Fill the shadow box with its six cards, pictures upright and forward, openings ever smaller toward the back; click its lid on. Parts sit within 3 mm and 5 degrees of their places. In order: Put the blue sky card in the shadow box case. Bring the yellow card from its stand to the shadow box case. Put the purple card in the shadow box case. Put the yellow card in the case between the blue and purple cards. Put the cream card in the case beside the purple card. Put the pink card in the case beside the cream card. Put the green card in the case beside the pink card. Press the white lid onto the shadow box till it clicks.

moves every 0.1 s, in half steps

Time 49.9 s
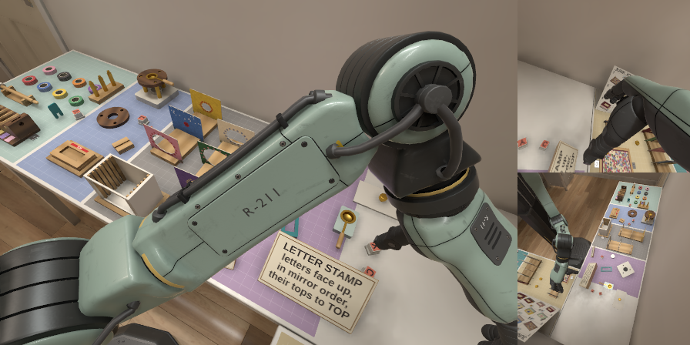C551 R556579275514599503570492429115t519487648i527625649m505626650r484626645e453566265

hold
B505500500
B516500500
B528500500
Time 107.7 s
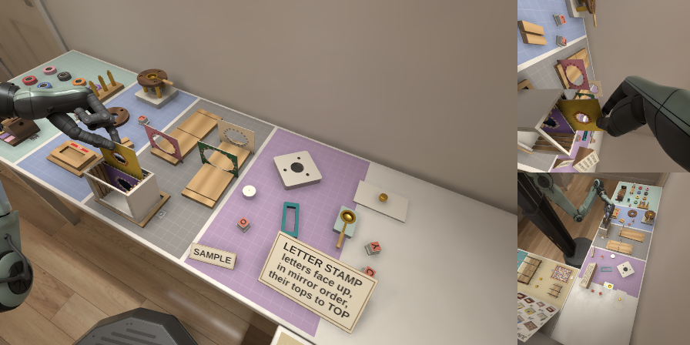C551 R421606355569564466549494587000t520548648i522565649m508554576r487551567e386622284

R505532494504500506500
R503546492504500506500
R499556490502500504500
R497554492
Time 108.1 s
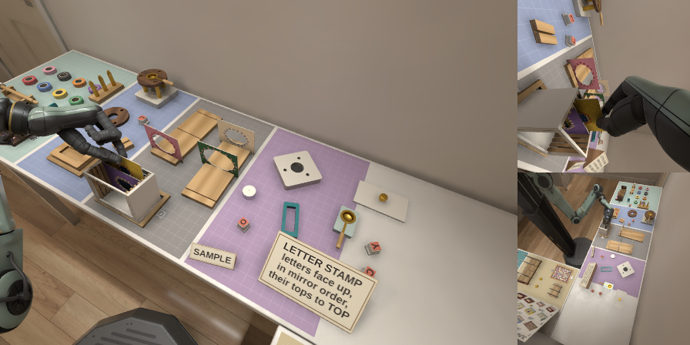C551 R421616353566567468549493587000t520548648i522565649m508554576r487551567e388625276

R498544494500500502500t500506498i501493498
R498530496t500502499i500498499
R500518498t500499500i500501500
R500508500
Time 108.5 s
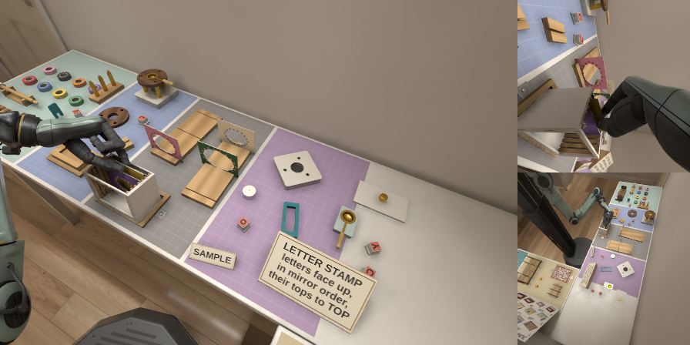C551 R421622352566568468549494587000t520547648i522566650m508554576r487551567e389625271

Rt500499500i500501500
Rt500499500
Rt500497500i499503500
Rt500494500i499506500m500499503r500499503
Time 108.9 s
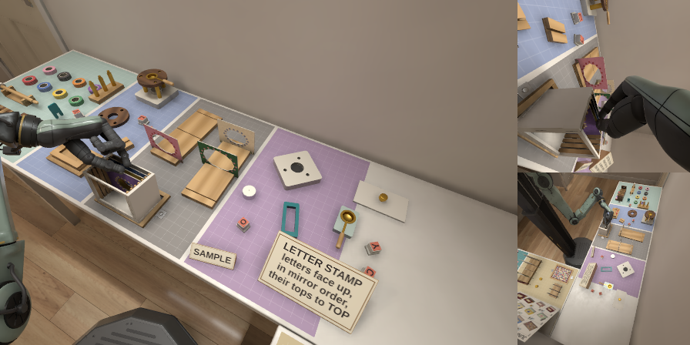C551 R421622352566568468549494587000t519545648i522568650m508554576r487551567e389625271

Rt500494500i499506500m500500505r500497507
Rt500495501i499505501m500499509r500497508
R500496500t500497501m500499507r500499507
R500486498t500495500i499505500m500501505r500500505
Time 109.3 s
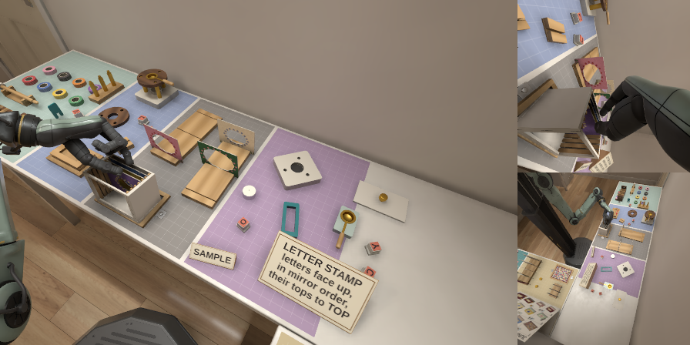C551 R421621352566568468549494587006t519539649i521574651m508552585r487548577e389625271

R498482496496500502500t500492500i499507499m500500503
R496486494491500507500t500489500i499510499m500500503r500500502
R493492491487498509500t500489500i499511500
R493498491489498509500t500489500i499511500m500500502
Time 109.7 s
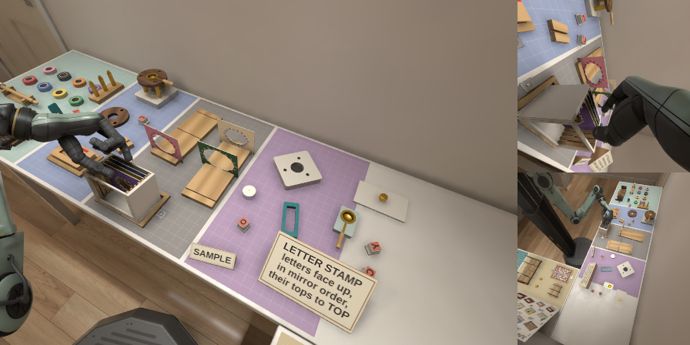C551 R420619351563569464548502588024t519526649i520586650m508553588r487548579e388625275

R495500492491498507500t500489500i499511500
R498500494492500505500t500489500i500511500
Rt500489500i500511500
R500500500498500502500t500489500i500511500
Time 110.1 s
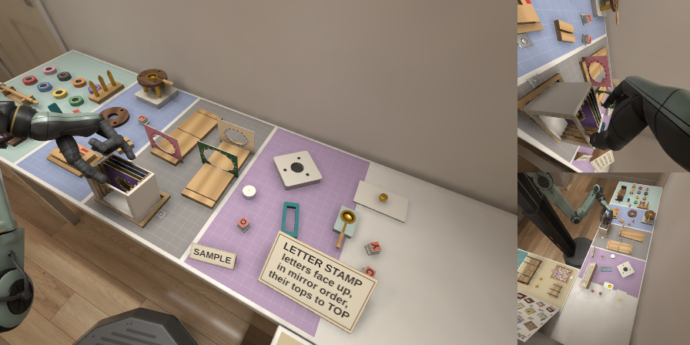C551 R419619350561569461548507587045t519513649i519601650m508553589r487548579e388624277

Rt500489500i500510500
Rt500489500i500510500
Rt500489500i500510500
Rt500492500i500508500
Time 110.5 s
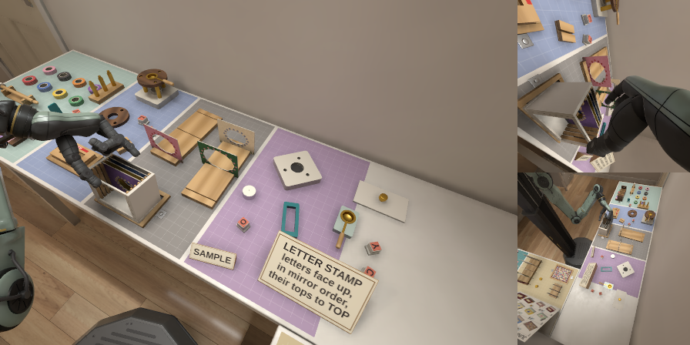C551 R419619350561569461548508588066t519498649i519615650m508553589r487548579e388624277

Ri500504500
hold
hold
R498508498498498502500
R498516498496498504500
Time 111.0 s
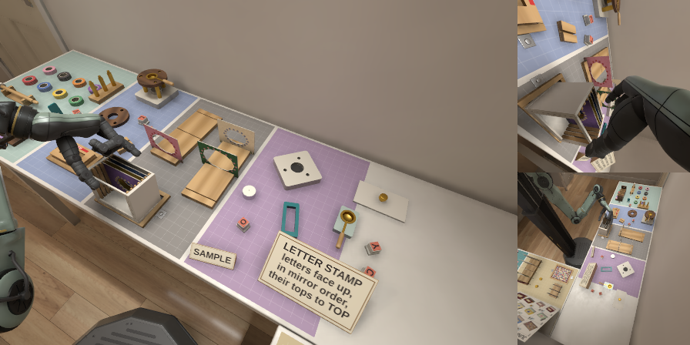C551 R419620349560569461547509588070t519496649i519617650m508553589r487548579e388624276

R498522498494498502500
R498524498494498502500t500502500i500498500
R498520500498498502500t500505500i500495500
R500514500i500495500
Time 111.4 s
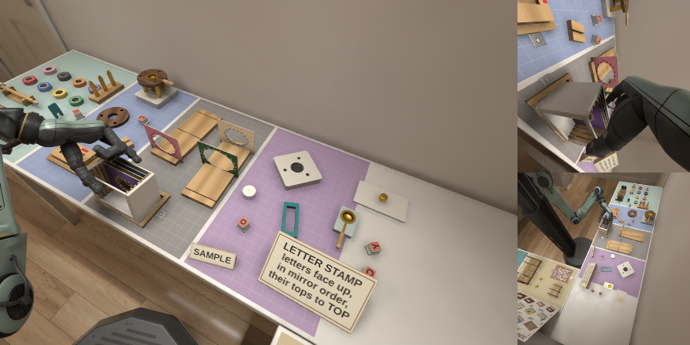C551 R418625349560569459546512588064t519499649i519613650m508553589r487548579e389625275

R500508500t500505500i500495500
Rt500505500i500495500
Rt500505500i500495500
Rt500504500i500495500
Rt500504500i500495500
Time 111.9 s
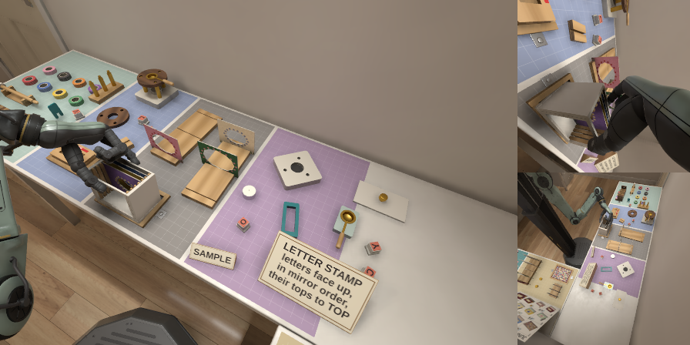C551 R419626349560569460546512588055t519505649i519606650m508553589r487548579e389625274

Rt500501500i500498500
Rt500505500i500495500m500500499r500500499
Rt501509500i501491500m500500496r500500496
Rt500510500i501490500
Rt500512500i501488500m500500496r500500496
Rm500500496r500500497
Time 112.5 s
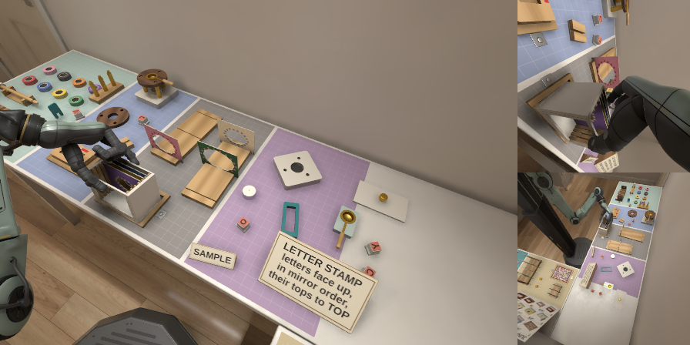C551 R419626349560569460546512588053t519507649i519605650m508553585r487549575e389625274

Rm500500496r500500497
Rm500500496r500501497
hold
Rm500500496r500501497
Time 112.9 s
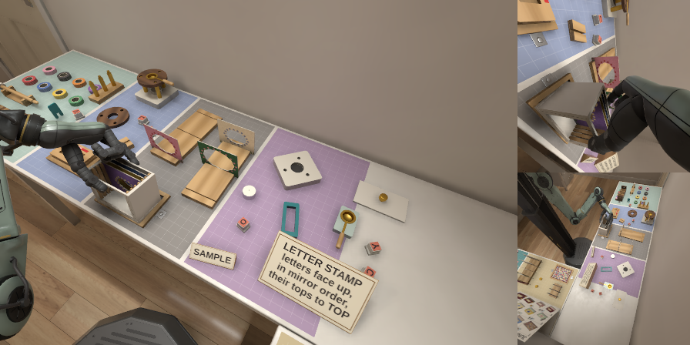C551 R419626349560569460546512588053t519507649i519605650m508553580r487549571e389625274

hold
R500498502m500501497r500501497
R502496504
R502496506
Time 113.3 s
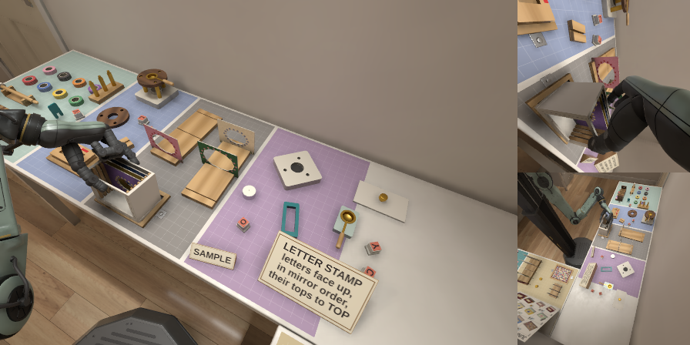C551 R419625349560569459546512588053t519507649i520605650m508554576r487551568e389625274

R505496508
R505498510
R505498508502500500500r500501499
R500500502504500498500
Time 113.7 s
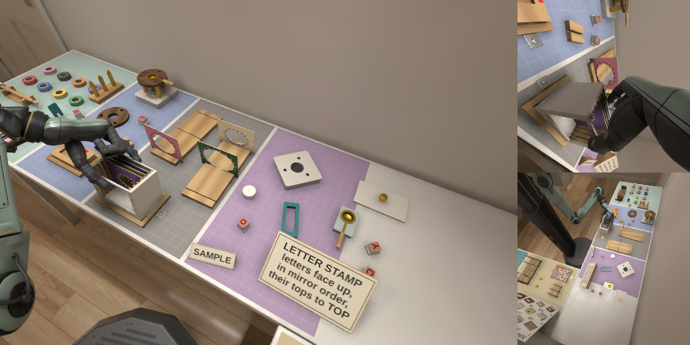C551 R420625351560570460546512588054t520507649i520605650m508554576r487551568e389625276

R498502496506500496500
R495502490510500495500
R493502489512500495500
R493504489512500495500
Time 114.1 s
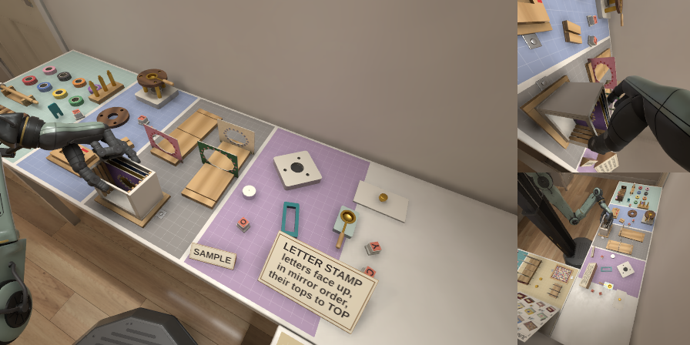C551 R419626350562570464546505589054t519507649i520605650m508554576r487552567e390626271

R495504490510500495500
R495504492506500496500
hold
hold
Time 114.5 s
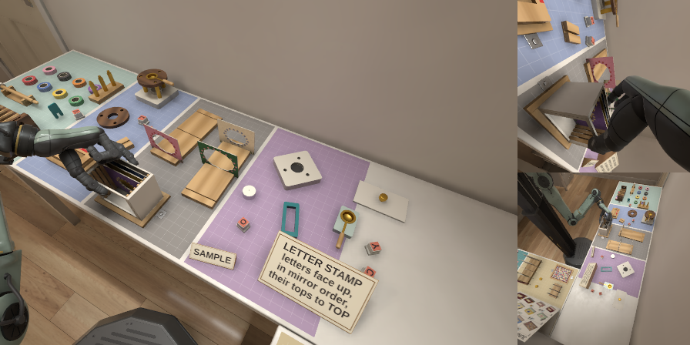C551 R418627348564570467546499589054t519507649i520605650m508554576r487552567e390626267

R500500500
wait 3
Rt500506500i500494500
Rt501500500i501500500
Rt500499500i500501500
hold
Rt500499500i500501500
Ri500501500
Rt500495500i500505500m500500501r500500501
Rt500492500i500508500m500499506r500498506
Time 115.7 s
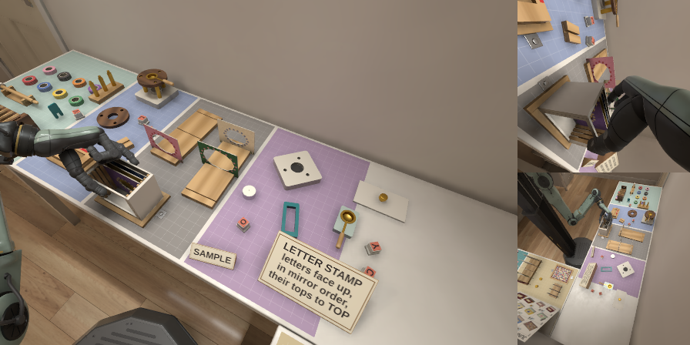C551 R418627348564570467546499589059t520503649i519609650m508554576r487552567e390626267

Rt500494500m500500507r500497508
Rm500500507r500497508
Rm500500507r500499506
Rm500499506r500500504
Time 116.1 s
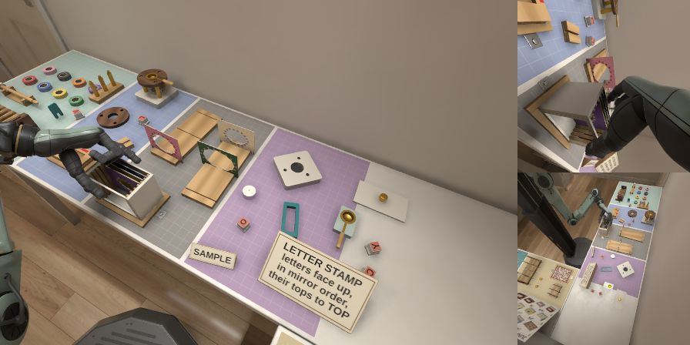C551 R418627348564570467546499589068t520497649i519615650m508553586r487548577e390626267

Rr500500503
hold
Rr500500501
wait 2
R500494500
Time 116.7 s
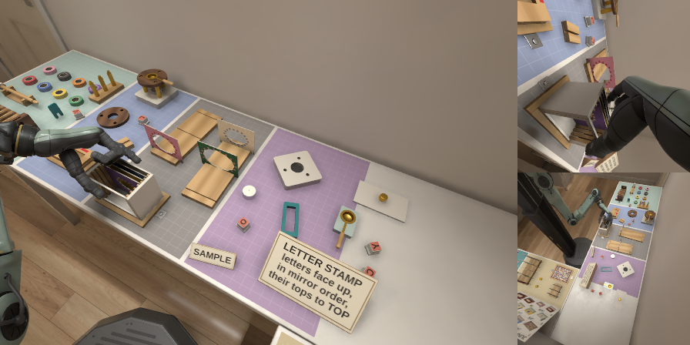C551 R418627348564570467546499589067t520497649i519615650m508552589r487548580e390626267

R500486500
R500476500
R500470500t500502500i500497500
R502466502t500506500i500493500
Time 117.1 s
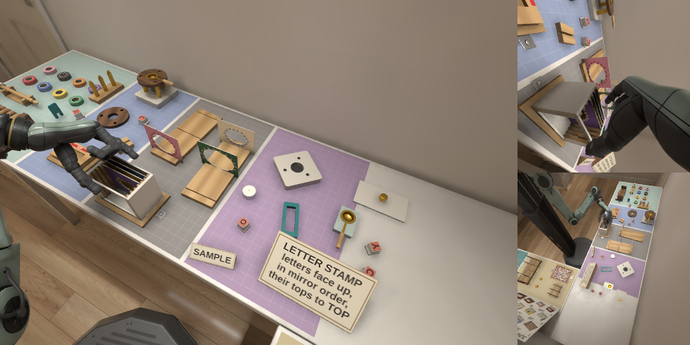C551 R418621348564570467546499589065t520499649i520613650m508552589r487548580e389626269

R506466505502500500500t500509500i500491500
R530468520502500498500t500510500i500490500
R555472537504500496500t500511500i500490500
R573484552506500496500t500511500i500489500
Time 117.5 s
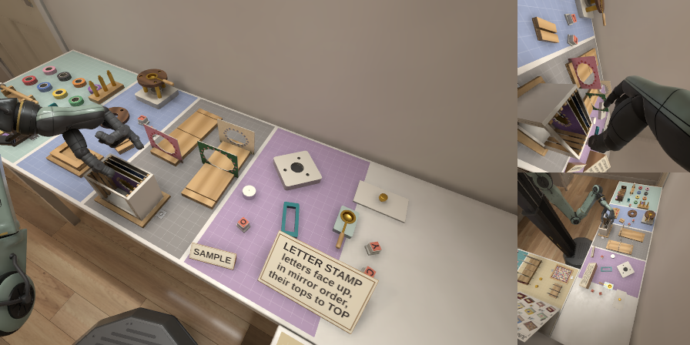C551 R426615354565569469546496589046t520511649i520600650m508552589r487548580e389625276

R581496557506500496500t500511500i500489500
R583502559506500496500t500510500i500489500
R583502559508500495500t499509500i500490500
R585502559508498495500t500509500i501490500
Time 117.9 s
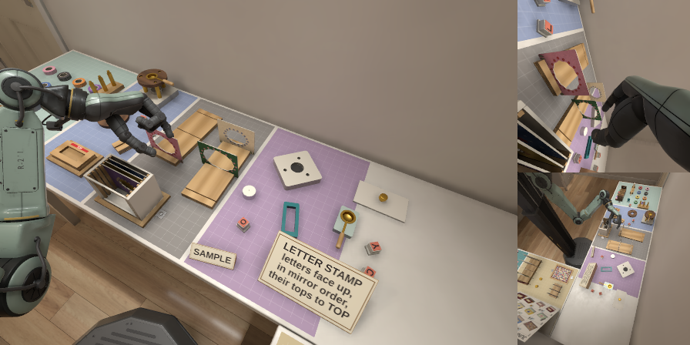C551 R445615367566569471547492588026t519524649i520586650m508552589r487548580e393623284

R585502561507498493500t500509500i501489500
R583502561507498493500t500510500i501490500
R583502559508498495500t500510500i500496500
R585502559508498495500t500503500i500497500
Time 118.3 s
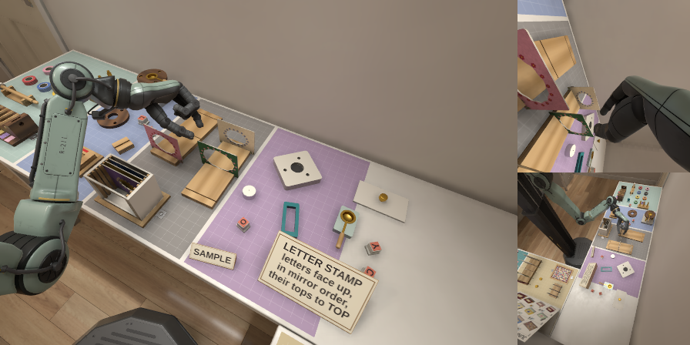C551 R464615381569568473547487587010t520536649i521576650m508552589r487548580e399619293

R585502561508498495500t500504500
R583504561508498495500t500502499i500497499r500500499
R579506558508498495500t500501500i500499500r500501500
R566516547508498495500t500501500r500501500
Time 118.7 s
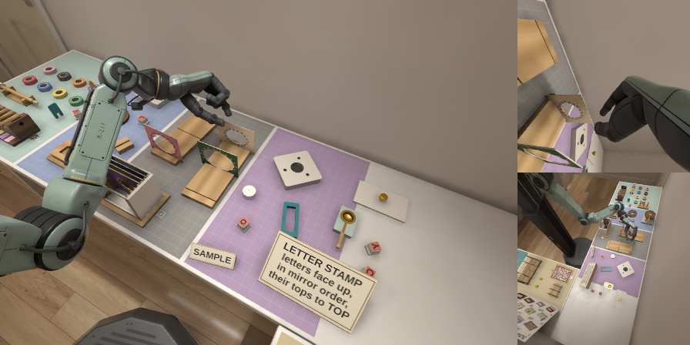C551 R482616393571567476546482587007t520537648i521574650m508552589r487549579e407614302

R549526534t500505499i500496499m500500499r500500499
R526526520504498498500t500501500i500500501m499500500r500499500
R509522507
R498516502i500502501m500500501r500500501
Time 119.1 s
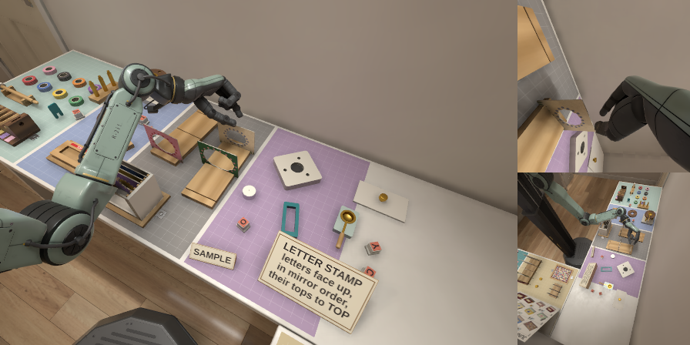C551 R487621397572566478546480587005t520539648i521574651m508552589r487548579e409613304

R498508500
hold
hold
hold
R498508502
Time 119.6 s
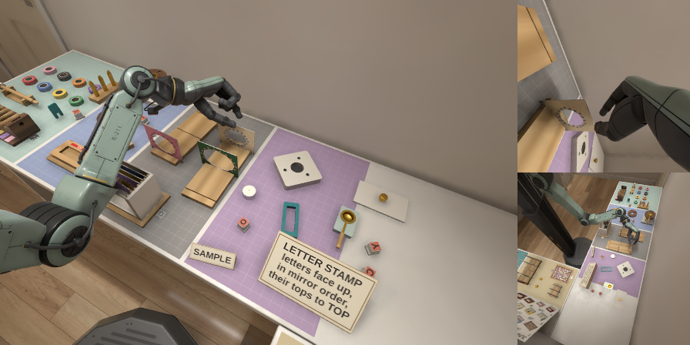C551 R487621397572566478545479587006t520538649i521574651m508552590r487548580e409613303

R498516502t500502500i500497500
R498522502t500505500i501494500
R498526500i501493500
R500522500t500504500i501493500
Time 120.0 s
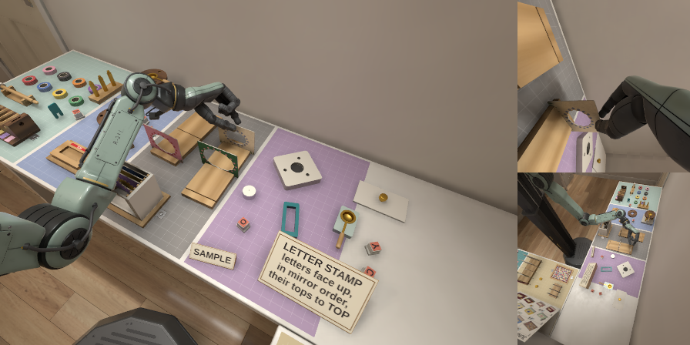C551 R486626397572566478545479587000t520543649i522568651m508552590r487548580e409614303

R500514500t500504500i501493500
R500508500t499504500i500495499
Rt500504500
Rt500501499i500497499
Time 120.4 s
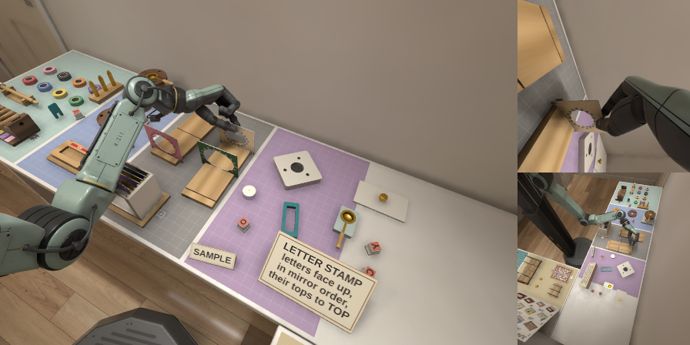C551 R486628398572566478545479587000t519546649i522564651m508552590r487548580e408614302

Rt501505498i501493498m500500498r500500498
Rt501508497i502489497m500499496r500500496
Rt502510497
R500498500i502490496m500500496r500500496
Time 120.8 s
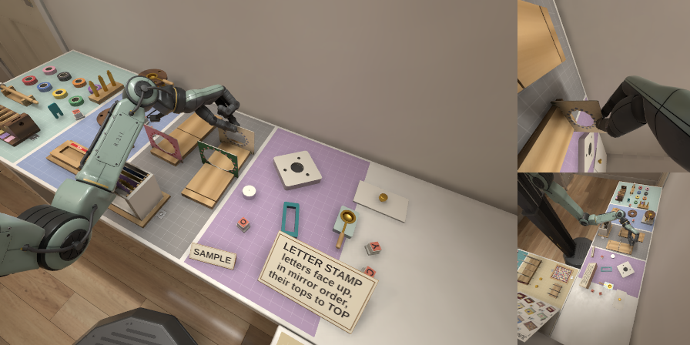C551 R486628398572566478545479587000t519546648i523562650m508552586r487548576e409614302

R500486500t501511497m500500496r500500497
R500468500m500500496r500500497
R498444498i501490497m500500496r500501497
R496422496
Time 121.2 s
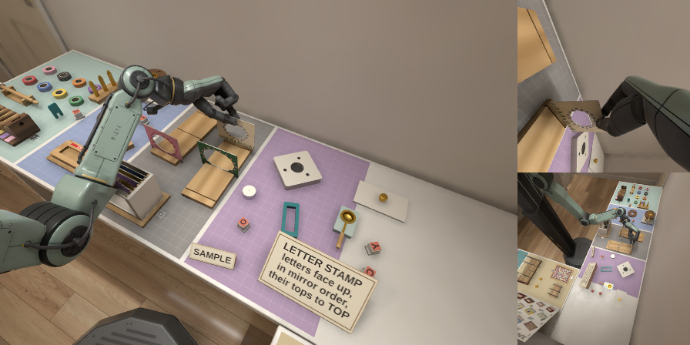C551 R486619397572566478545479587000t519547648i522563650m508552580r487549572e409613304

R487410491m500500496r500501497
R474408482
R457420469498502498500t502510497m500501497r500501497
R442436459
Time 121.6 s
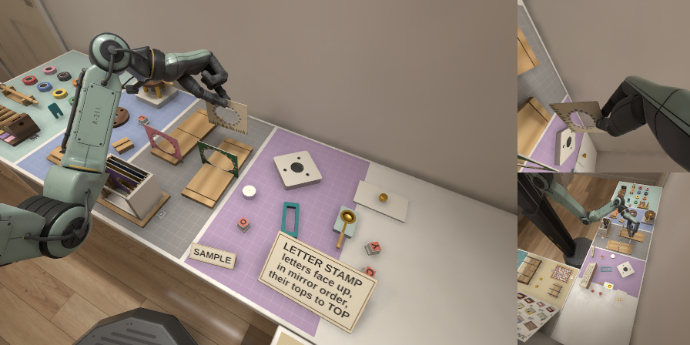C551 R479600392572566478545479587000t519546649i522562650m508553577r487550569e408612307

R428458450498502498500
R421474444m500501499r500501499
R419490443498504498500
R417500441498504496500
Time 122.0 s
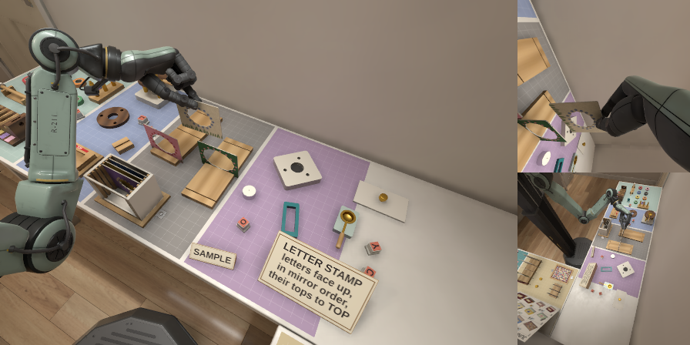C551 R462595380573565478546478586000t519546649i522562650m508554576r487551567e401616301

R415502441
R415502441496502498500
R417502441496504498500
R417502441
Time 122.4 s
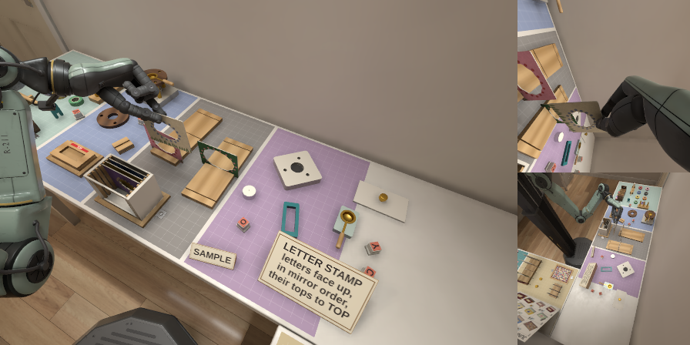C551 R443595367574563476546479586000t519546649i522562650m508554575r487551567e393620291

R417502443498504498500
R417502443
R417502443498502498500
R421502444496502498500
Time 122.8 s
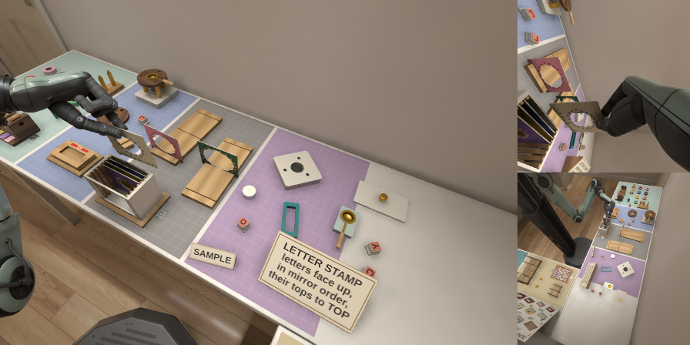C551 R425595354575562476546478586000t519546649i522562650m508554575r487551567e387623282

R434504453496504498500
R451504464
R472508478
R489512491
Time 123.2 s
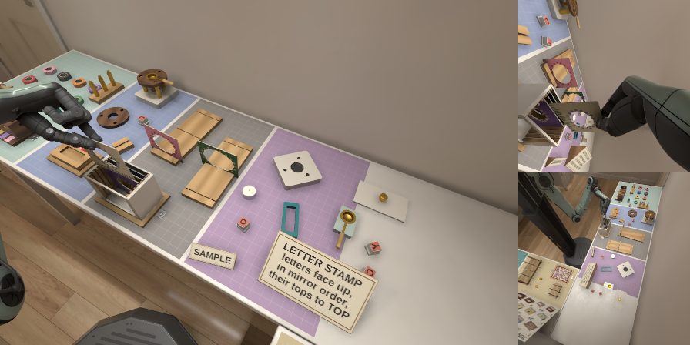C551 R416597348575561474547479586000t519546649i522562650m508554575r487551567e384624277

R496510498
R498506500
hold
hold
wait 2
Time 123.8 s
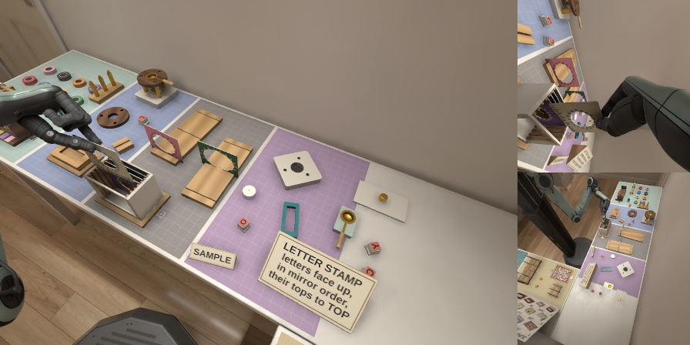C551 R416598347575561473547479586000t519546649i522562650m508554575r487551567e385624277

hold
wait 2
R500504502502502500500
R502508504502502502500
R502508504502502502500
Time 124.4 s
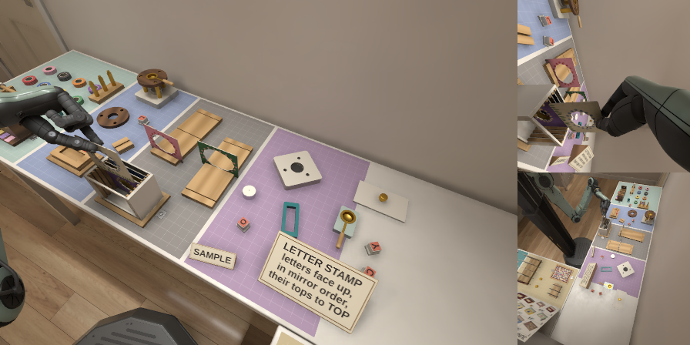C551 R416599348574562473548479585000t519546649i522562650m508554575r487551567e385624277

R500508502
R500510500
R500512500
R498512502
